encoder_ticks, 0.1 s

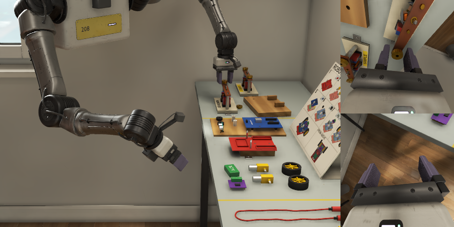R joints 33 13 -15 71 59 -88 112, 596 -153 905, 6 66 -74, 99 -15 -5, 94. L joints 45 100 -90 115 75 -46 167, 240 555 920, 0 0 -100, -55 -84 0, 35. Torso joints 441. Base. Camera 1554 -1152 1557, -65 68 -35, 72 69 0
2418,2195,1881,2853,2722,1047,3322,94,2555,3188,1020,3357,2906,1525,3952,35,441,0,0,2048

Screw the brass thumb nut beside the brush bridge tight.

2418,2195,1881,2853,2722,1047,3322,94,2555,3188,1020,3357,2906,1525,3952,2,441,0,0,2048
